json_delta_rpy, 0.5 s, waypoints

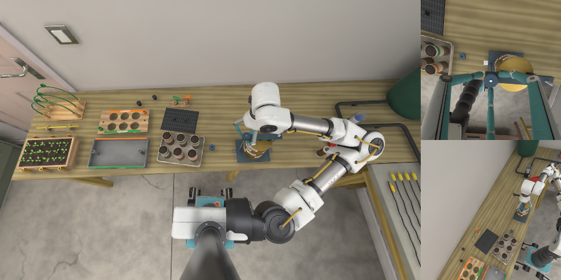R 377 -161 233, 0 0 -100, -37 -93 0, 42, tips 0 -27 199, 24 14 200, -24 13 199. Base. Camera 73 -7 961, 36 1 -93, 2 -100 0

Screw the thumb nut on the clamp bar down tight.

{"arm": {"position": {"x": 0.2, "y": 0.6, "z": -0.3}, "rotation": {"roll": 0.1, "pitch": -0.1, "yaw": -9.7}, "grip": 0.16, "thumb": {"thumb_x": 0.0, "thumb_y": 8.4, "thumb_z": 0.0}, "index": {"index_x": -5.7, "index_y": -3.6, "index_z": 0.0}, "middle": {"middle_x": 6.6, "middle_y": -3.4, "middle_z": 0.5}}, "base": {"forward": 0.0, "left": -0.1, "turn_left": 0.0}}
